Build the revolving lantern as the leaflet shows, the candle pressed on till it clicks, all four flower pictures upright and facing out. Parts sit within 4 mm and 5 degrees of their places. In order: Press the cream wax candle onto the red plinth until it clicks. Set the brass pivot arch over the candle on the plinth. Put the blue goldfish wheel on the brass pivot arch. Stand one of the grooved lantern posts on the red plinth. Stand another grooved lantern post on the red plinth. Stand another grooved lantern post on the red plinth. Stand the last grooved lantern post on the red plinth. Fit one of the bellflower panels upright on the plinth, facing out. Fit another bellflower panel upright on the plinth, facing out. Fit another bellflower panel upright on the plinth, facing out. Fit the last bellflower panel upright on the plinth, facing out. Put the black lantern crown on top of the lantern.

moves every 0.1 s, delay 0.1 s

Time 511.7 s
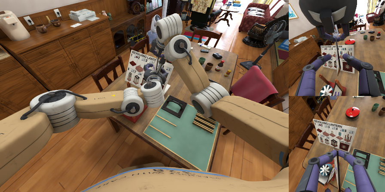C552 R517579382499578563595520477000t500494644i500508646e553572301 L513582360512527595595524481030t500524646i500477646e442561284 E491551

hold
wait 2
L498499499
L497499499
L497498498
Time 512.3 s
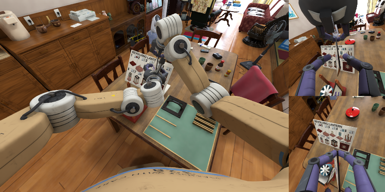C552 R517579382498578563595520478000t500494644i500507646e553572301 L513582360512527595595524481030t500524646i500477646e441562284 E491551

L498498498
hold
hold
L500499501501499500500t500494500i500504501
L501500504501498501500
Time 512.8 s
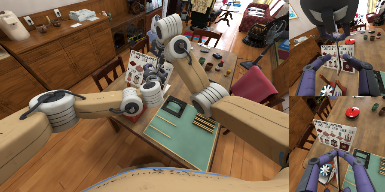C552 R517579382498578563595520478000t500494644i500507646e553572301 L512582360512527595595524481030t500524646i500477646e442561284 E491551

Lt500494499i500505500
Lt500494500i500506500
Lt500495500i500506500
Lt500495500i500505500
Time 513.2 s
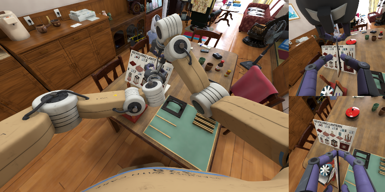C552 R517579382498578563595520478000t500494644i500507646e553572301 L513582361510527596595525483015t500515646i500483647e443561284 E491551

Lt500495500i500506500
Lt500495500i500506500
Lt500495500i500506500
Lt500495500i500506500
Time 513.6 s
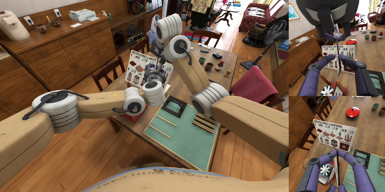C552 R517579382498578563595520478000t500494644i500507646e553572301 L513582361510527596595525483002t500509646i500490647e443561284 E491551

Lt500497499i500504498
Lt500488494i500517491
Lt500490495i500515493
L499499499501500500500t500495498i500507497
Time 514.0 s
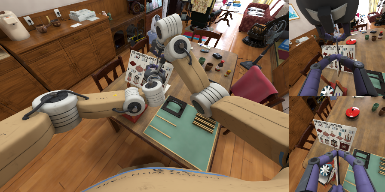C552 R517579382498578563595520478000t500494644i500507646e553572301 L513582361510527596595525483000t500505646i500494646e443561284 E491551

R500498499500501500500 L500499497502500500500t500500499i500502499
R499498499500503500500i500461471 L500499495502499500500t500510500i500492500
R498498499500505500500 L498500495503501500500t500517500i500484500
R498498499500507500500 L495500496503503501500t500516501i500484501
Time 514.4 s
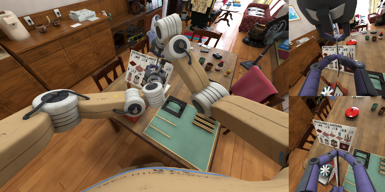C552 R517579382500578563595520475000t500494644i500507646e553570302 L513583360510524596595525484005t500511646i500490646e443561284 E491551

R498499500500508500500 L492499499502506501500
R498498501500509500500 L491498501501508500500t500503500
R498498500500509500500 L490499502500509500500i500499500
R498498499500508500500 L491499502500508500500
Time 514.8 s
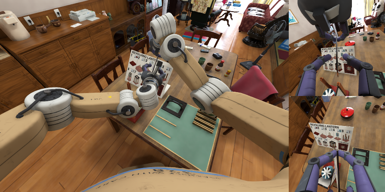C552 R517579383508578562591520463000t500494644i500507646e552567304 L510583361518522596593527476031t500524646i500477647e435561285 E491551

R498499499500507500500 L493499501500507500500
R499498499500505500500 L495498500501505500500
hold
L499498499500501499500
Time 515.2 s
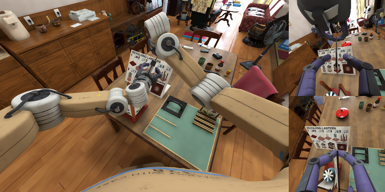C552 R517579383513578561587520455000t500494644i500507646e551564305 L508583362526522594591527468030t500524646i500477647e430561285 E491551

hold
L499499498500500500500
Lt500496500i500504500
L501499503t500495500i500506500
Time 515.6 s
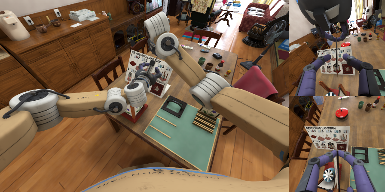C552 R517579383513578561587520455000t500494644i500507646e551564305 L508583361527522594591526468030t500524646i500477647e429562285 E491551

L503500508499500500500t500495500i500506500
L504501511498501501500t500495500i500506500
L504501512497501501500t500495500i500506500
L503500510t500495500i500506500
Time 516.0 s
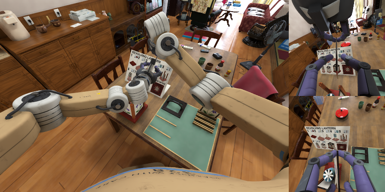C552 R517579383513578561587520455000t500494644i500507646e551564305 L509584366527524593590527467016t500517646i500484647e432563284 E491551

L502500507t500495500i500506500e507504498
L501499503t500495500i500506500e505505498
Lt500495500i500506500
Lt500495500i500506499
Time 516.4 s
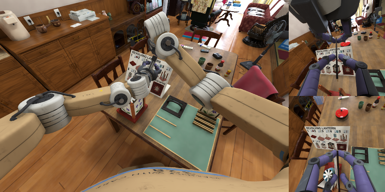C552 R517579383513578561587520455000t500494644i500507646e551564305 L510584369527525593590526466003t500510646i500491647e434564284 E491551

Lt500497499i500505498
Lt500487493i500522488
Lt500477486i500536476
Lt500472481i500541468
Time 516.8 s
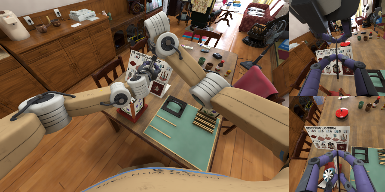C552 R517579383513578561587520456000t500494644i500507646e551564305 L510584369528525593590526466000t500508646i500493647e434564284 E491551

Lt500473482i500540469
Rt500523486i500461470 Li500541469
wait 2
R500498499t500515492i500474484
R500496499t500503499i500495498
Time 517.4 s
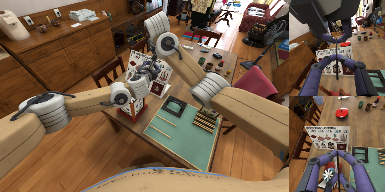C552 R517579383513578561587520455000t500494644i500508646e551564305 L510584369527525593590526466000t500507645i500493646e434564284 E491551

R502492500t500498500i500501500
R504486502501500500500t500496500i500503500 L498499498
R509475507503499501500t500492500i500507500 L494498499499500500500
R513466511505497501500t500485501i500515500 L488497501497501500500
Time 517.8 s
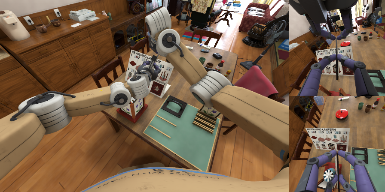C552 R519573385512577562587521456007t500489644i500512646e552562306 L509584369527526593590526466000t500507645i500493646e433564284 E491551

R520461517507496501500i500512500 L477496504494501500500
R526460521510495501500 L465495507492502500500
R533463522512496499500 L453495509490503499500e466504495
R539468521513499497500 L446496508488504499500e468507492
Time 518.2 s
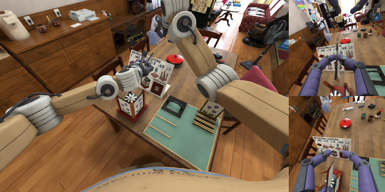C552 R529558394507569572590527465031t500476645i500523646e557558308 L496583372530535589589522461000t500507645i500493646e422566282 E491551

R545473519512501495500 L441498506487504498500
R548479515510503492500 L442501504487504497500
R552483513509504490500 L444504502488504497500
R553488511507506490500t500499501 L450508500489504497500
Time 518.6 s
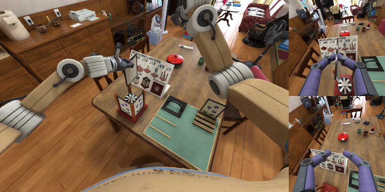C552 R550548403516556581591523466031t500476645i500524646e569557309 L472584374537549579588511453000t500507645i500493646e409568278 E491551

R555492507505507489500 L460511499491503497500e480491497
R556495505504508488500 L471511498493502497500
R555500501502508487500 L485509498
R557503499500509487500e532494495 L493507498
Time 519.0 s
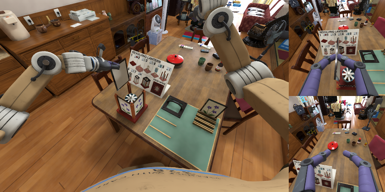C552 R574546406534547582590509457032t500475646i500524646e582556308 L459589373541555573586503449000t500507645i500493646e402566276 E491551

R556507496498509487500
R555510494497509488500 L500500498
R554513492495510488500
R552515489493510487500
